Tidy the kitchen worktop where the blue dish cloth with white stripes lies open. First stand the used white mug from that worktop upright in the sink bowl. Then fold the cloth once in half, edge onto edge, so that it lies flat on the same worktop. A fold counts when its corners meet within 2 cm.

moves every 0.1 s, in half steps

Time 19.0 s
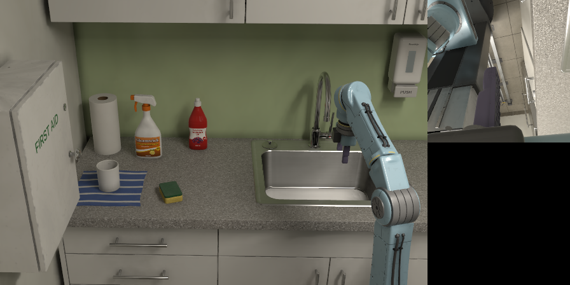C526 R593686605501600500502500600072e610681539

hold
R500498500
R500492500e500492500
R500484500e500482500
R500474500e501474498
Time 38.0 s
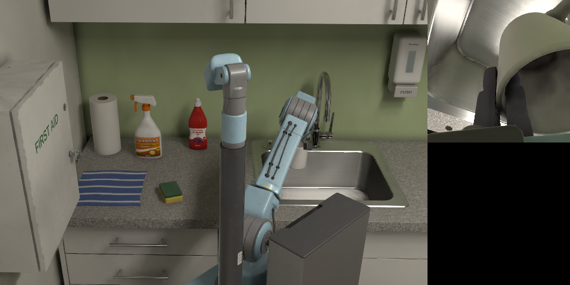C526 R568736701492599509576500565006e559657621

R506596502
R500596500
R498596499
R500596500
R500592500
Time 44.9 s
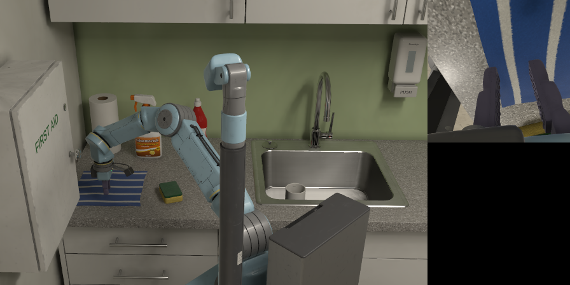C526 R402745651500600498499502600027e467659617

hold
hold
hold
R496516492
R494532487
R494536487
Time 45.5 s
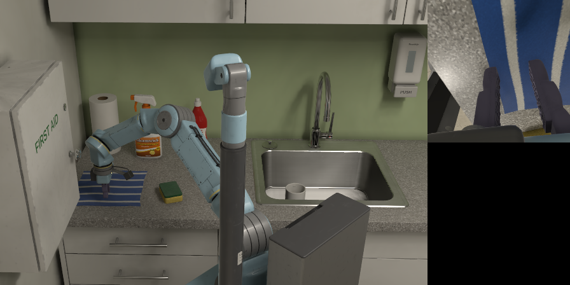C526 R401748650500600498499502600027e466660617

R496528492
R498526495
R498522499
R500512500
hold
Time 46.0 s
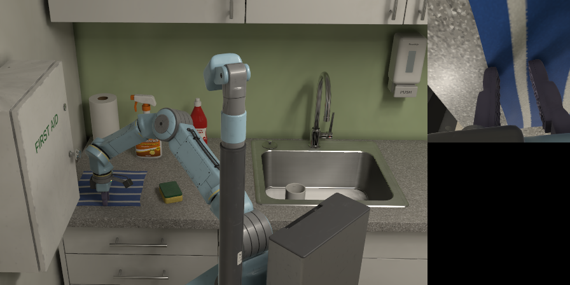C526 R401754648500600498499502600027e465663618

R500502500
hold
hold
R500504500
R500506500498500499494
R500508500
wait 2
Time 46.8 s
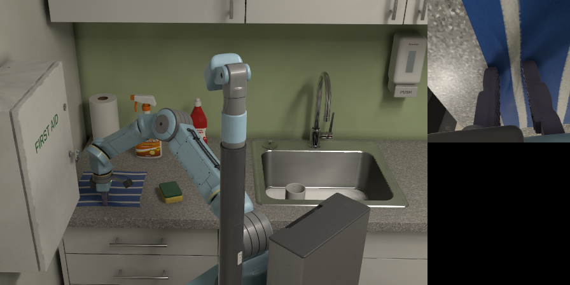C526 R401754649500600498499502600021e464663618

R501508498498500499493
hold
hold
hold
R501508498498500499494
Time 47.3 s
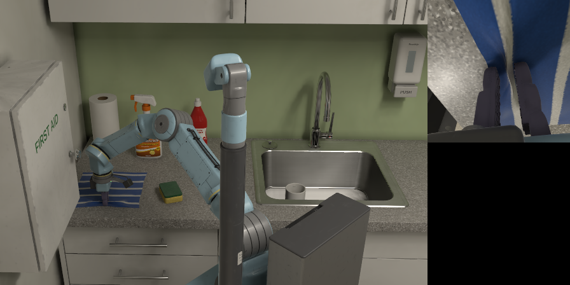C526 R401754649500600498499502600013e464663618

hold
hold
hold
R501506498498500499492
hold
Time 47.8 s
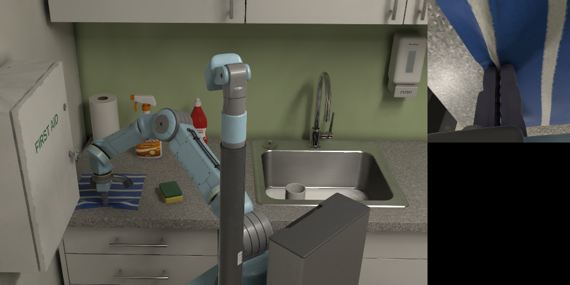C526 R401754649500600498499502600002e464663618

hold
hold
hold
R501506498500500500500
hold
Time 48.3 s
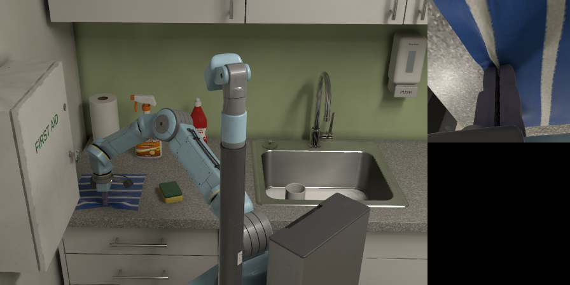C526 R401754649500600498499502600002e465663618

hold
R500506500
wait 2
R499488508500500500500
R500468517501500503500
R499452525505500504500
R499448532507500505500
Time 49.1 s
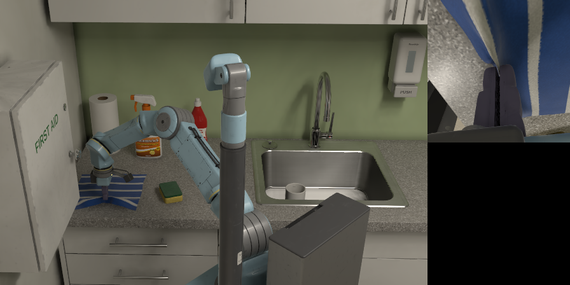C526 R401748652498600500499500600002e466661617

R498452540507500505500e516490504
R499458549509500505500
R498466557510500508500
R498478559510500508500
R498494563512500509500
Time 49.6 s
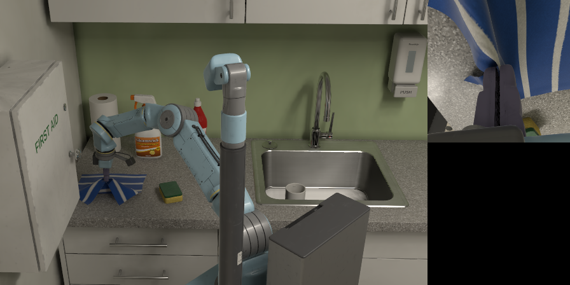C526 R400738665493599508499492600002e469660619

R500506564512500509500
R498520557510502508500
R499530551510502508500
R498538540509500505500
R499536527
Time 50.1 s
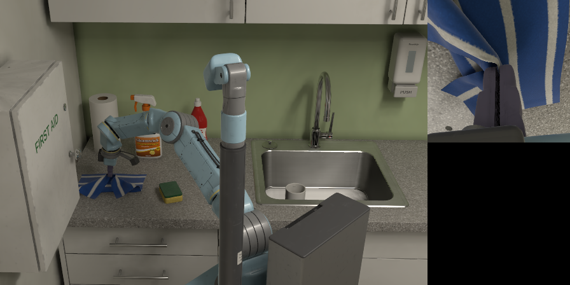C526 R400744680486598517500483599002e469669623

R498532523504500501500
R499528525503500503500
R500516528
R499506527
R499500515
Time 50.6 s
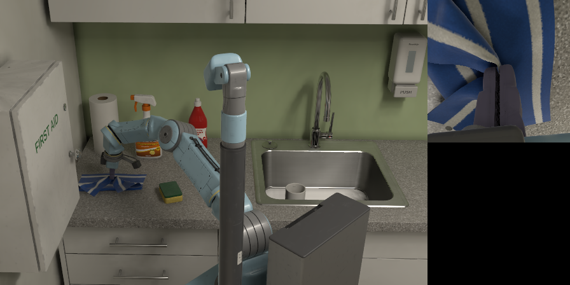C526 R400750687485597518500482598002e467677626

R501500504
hold
hold
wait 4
R499500502
R504500508502500501500
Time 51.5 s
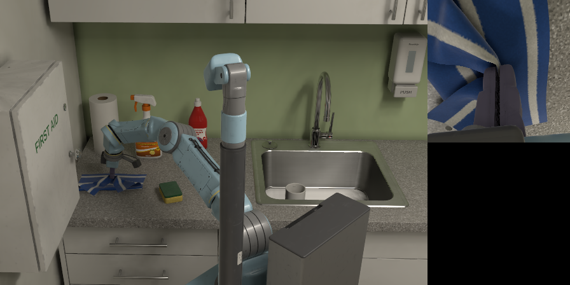C526 R400750688485597518500481598002e467678626

R509500512504500501500
R507500509
hold
hold
hold
R500500500502500501522
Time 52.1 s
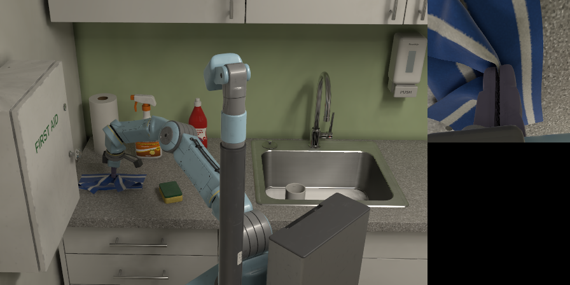C526 R401750689484597520500480598002e468678626

hold
hold
hold
hold
hold
R500496500
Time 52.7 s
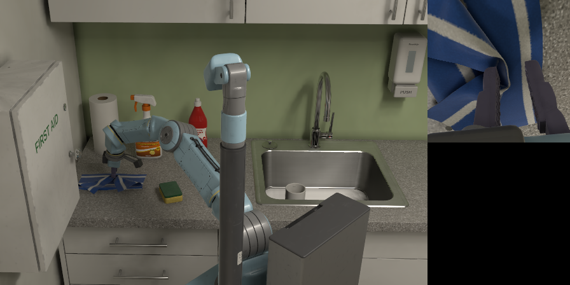C526 R401750689484597521500479598024e468677626

R500478500499496497500
R499460497499492497503
R495460490501482496500
R495472485502472494500
R491486484501466492500
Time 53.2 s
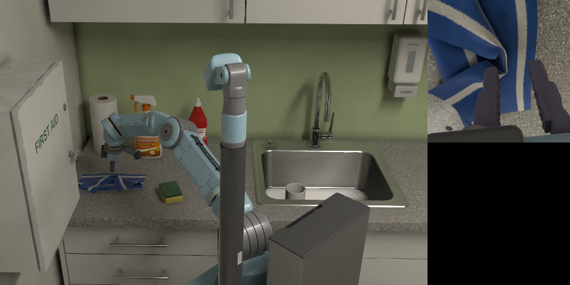C526 R401742688484597519487479597027e468674625

R491496484501464492504
R492500482501464492500
R494500483501466492503
R492500482501464492500
R492502482501464492500
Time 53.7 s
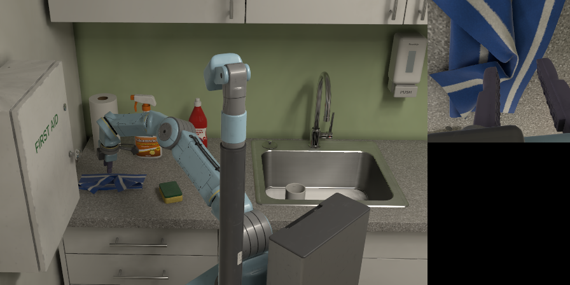C526 R398741683487598515453481586034e466674624

R494502483499466491500
R494502483501464492504
R494502483501464492500
R494500483501464492500
R492500482500466494500
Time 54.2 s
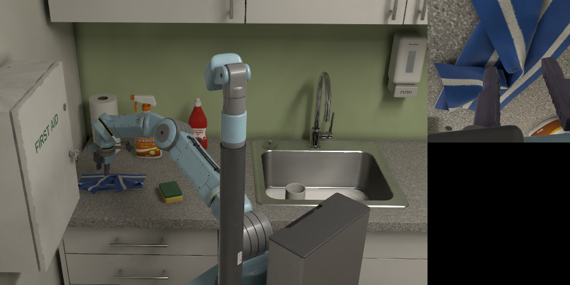C526 R396742678490599511426485565038e464674623

R492502482500466494505e496506501
R494502483501464492500
R495502485501464492500
R492500482501464492500
R494500483501466492504
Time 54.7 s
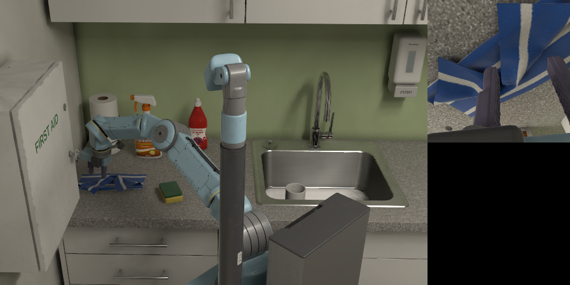C526 R394742673494599509407491536043e462675622

R494502483501466492500
R493502485501464492503
R491504484501466492500
R495508485501470492500
R497516490500478494500
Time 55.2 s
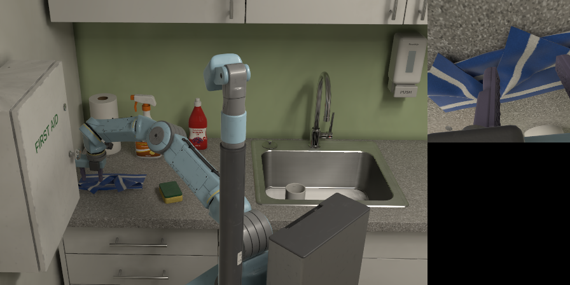C526 R392743669499600509400499505050e459675620

R498524495499486497500
R499518497
hold
hold
R498500499
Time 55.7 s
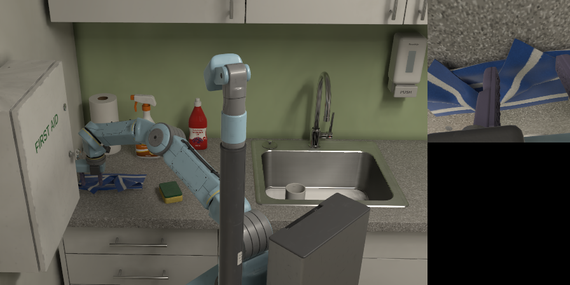C526 R392746668500600508400500498050e459677620

R498504499
R497514501503500499500
R497524501
R497528501502500501500
R499526502502500501500
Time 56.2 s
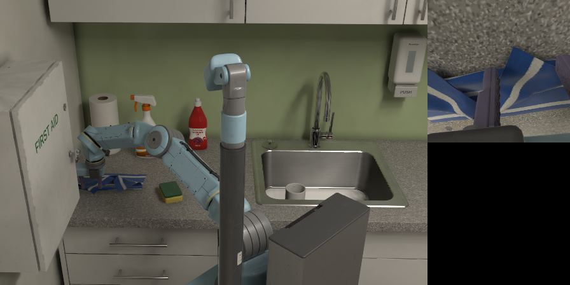C526 R391750668500600510400500498050e458679620

R499522502
R498518499502500501490
R496510501
R493504502500500500483
R489502500
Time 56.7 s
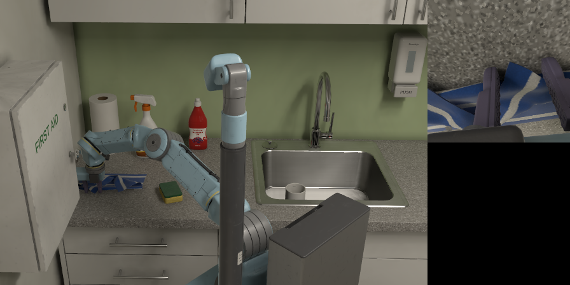C526 R390754669500599511400500498034e457682620

R490500498500500500486
R488498498
R487500500500500500487
R487500500
R489500500500500500487
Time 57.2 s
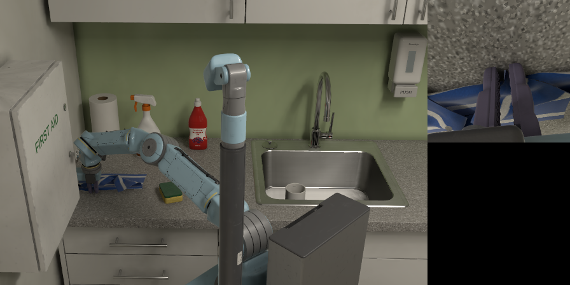C526 R387754668500599510400500499010e454685619

R491500501
R492502499
R494500500
hold
hold
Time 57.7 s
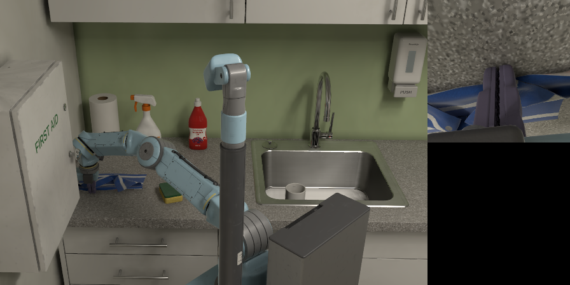C526 R385754668500599511400500498002e451687618

R500500500
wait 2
R497484508502504505500
R492466516505508510500
R489458524506514517500
R485462529509518522500
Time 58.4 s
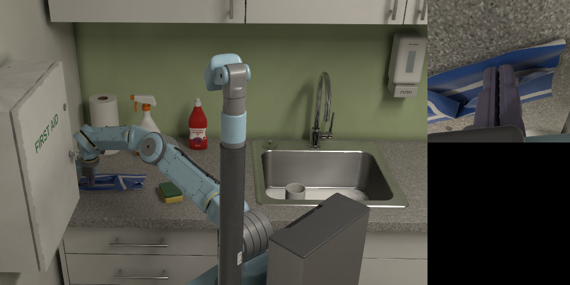C526 R384748672491599515401490506002e453684618

R483472534510520525500
R482482536512520526500
R481494536512518526500e522498516
R482502536512518526500
R485516535511518523500
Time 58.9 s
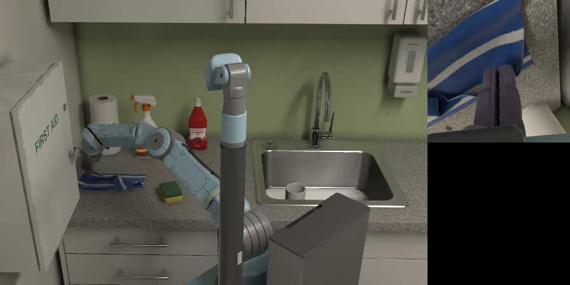C526 R379745682473592529408466521001e459682622

R485524531509518522500
R489528524508514518500
R494526517507508511500
R495516507502504505500
R497506501
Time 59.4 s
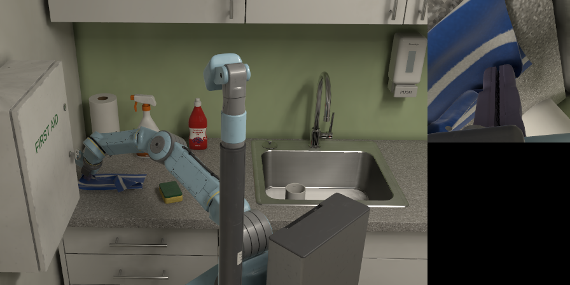C526 R377751687465587536415455527001e459686624

hold
hold
R499500504501504504500
R497500509501508509500
R495500513502512513500
R492500516501516515500
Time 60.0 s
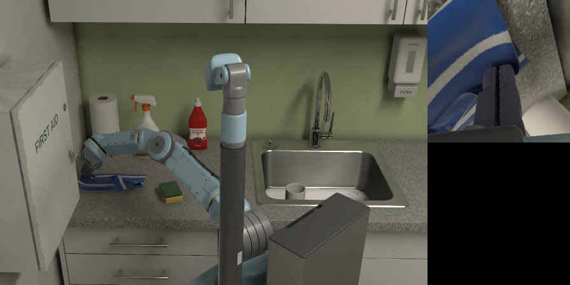C526 R376751688462584538419450532001e460686624

R492498516501518515500
R492500516503516516500
R493500512502512513500
R495500507501508509500
R499500504
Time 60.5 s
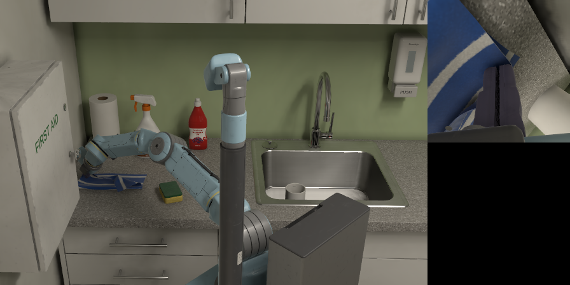C526 R374751692458579544431440541001e460687624

hold
hold
R500500500
R500500500500502500522
hold
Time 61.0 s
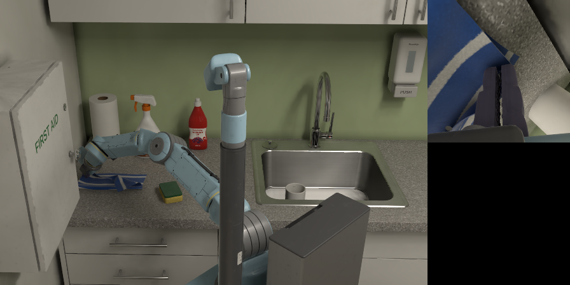C526 R374751692458579545432440541007e459687624

hold
hold
hold
hold
R500496500
R500480500
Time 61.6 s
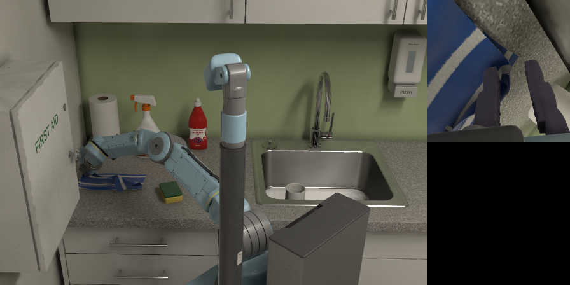C526 R374750692458579545432440541024e459686624

R503462499498498499503
R516452491496492494500
R532458482494486487504
R546474474490482481500
R553494471487480478504
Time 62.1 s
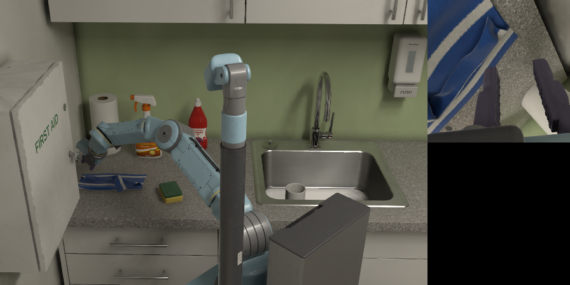C526 R382741688462585535421450537033e465677625

R557504467487478476500
R559504468487476476503
R559504468487476476500
R558506470487478478504e533484510
R559504468485478477500e529486508
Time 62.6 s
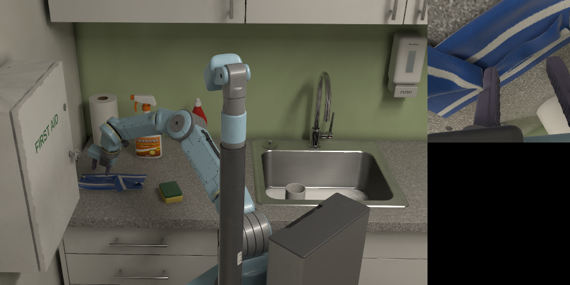C526 R398742679476595518407472522042e475669627

R559504468486478476504e524484504
R559504468487478476500
R558504470487478476503
R557504472487478476500
R552508474489480479500
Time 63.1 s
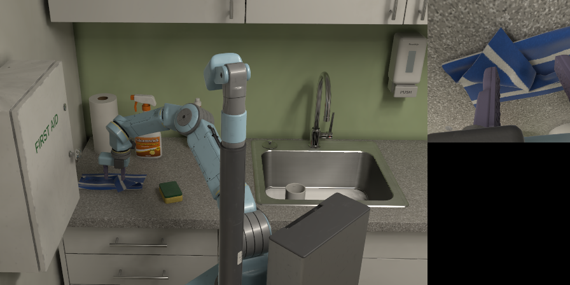C526 R413743671495600503400495503049e480664627

R536518483492486486500
R518526492496494492500
R508520496497498497500
R501506498
R500500500500500500500
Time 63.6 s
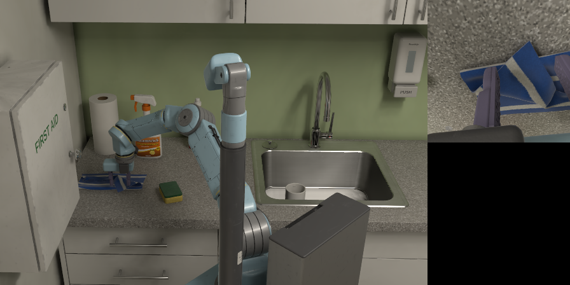C526 R417746669500600500400500499049e481665628

hold
R500504500
R500514500
R497524501
R497528501
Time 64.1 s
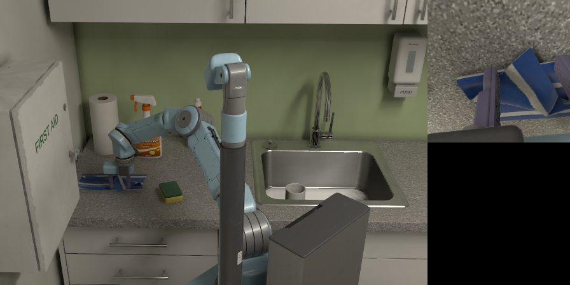C526 R417750669500600500400500499049e481667629

R500524500
R500520500
R498518499500500500491
R496512501
R492504499500500500484
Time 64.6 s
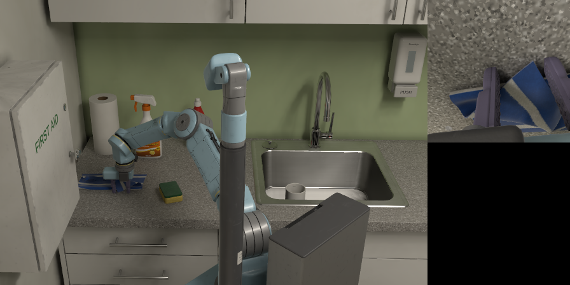C526 R416755669500600500400500499038e480670629

R489500500
R489500500500500500486
R489498500
R489498500500500500487
R487500500
